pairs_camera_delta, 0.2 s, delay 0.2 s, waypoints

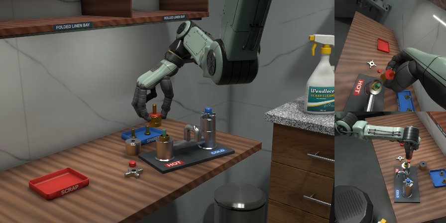R -38 9 1229, 2 96 29, -96 10 -26, 30, tips 19 30 148, 32 78 150, 8 80 150, -13 52 67. Camera 517, -1 -96 -29

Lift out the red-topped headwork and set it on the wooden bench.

position x=-12 y=+3 z=+0 rotation rx=+0.1 ry=+9.1 rz=+2.7 grip=-14 thumb thumb_x=+7 thumb_y=+51 thumb_z=-23 index index_x=-4 index_y=-25 index_z=-10 middle middle_x=-1 middle_y=-28 middle_z=-13 ring ring_x=+0 ring_y=-1 ring_z=+0
